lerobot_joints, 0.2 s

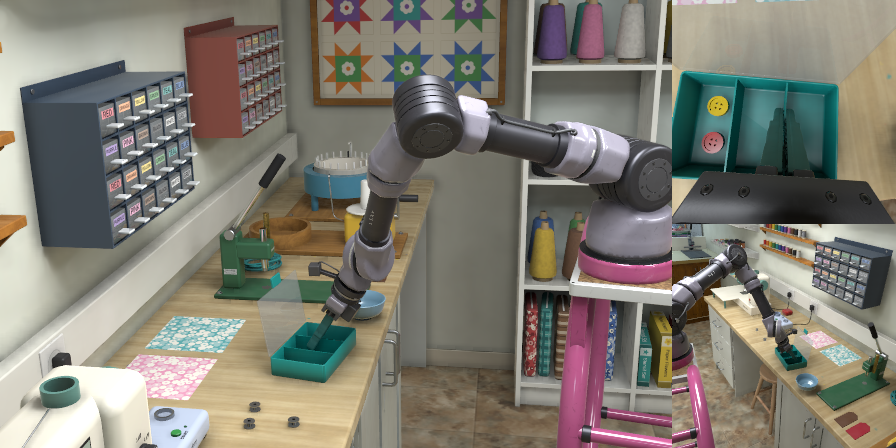R joints 48 67 -37 112 136 33 62, 323 -713 25, 0 -53 -85, -100 0 0, 1. Camera 1855 -51 801, -89 -35 -29, -36 93 -3
{"j1.pos": 48.4, "j2.pos": 67.0, "j3.pos": -36.7, "j4.pos": 111.6, "j5.pos": 135.6, "j6.pos": 32.9, "j7.pos": 62.5, "grip.pos": 2}

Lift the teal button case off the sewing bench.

{"j1.pos": 48.2, "j2.pos": 65.3, "j3.pos": -37.1, "j4.pos": 112.4, "j5.pos": 134.8, "j6.pos": 31.7, "j7.pos": 62.8, "grip.pos": 0}
